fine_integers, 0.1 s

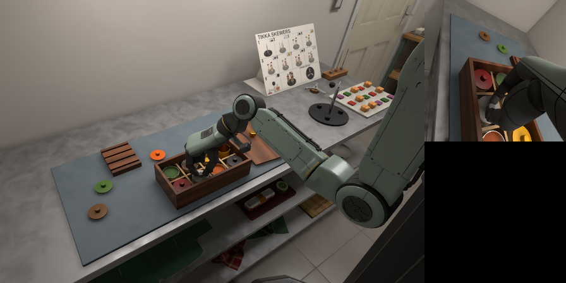R 473 -96 80, 0 0 -100, 94 34 0, 2, tips 20 41 148, 22 70 149, 8 54 76, -14 52 68. Base. Camera 255 468 704, 24 -73 -64, -93 -35 5
47286,-9559,8049,18024,25683,-6,152,1957,4115,14799,2153,6990,14933,833,5365,7590,-1415,5176,6767,0,0,0

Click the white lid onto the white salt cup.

47162,-9480,8141,18036,25717,-71,0,2056,4821,14617,2211,6485,14814,828,5319,7649,-1369,5110,6796,4,3,4
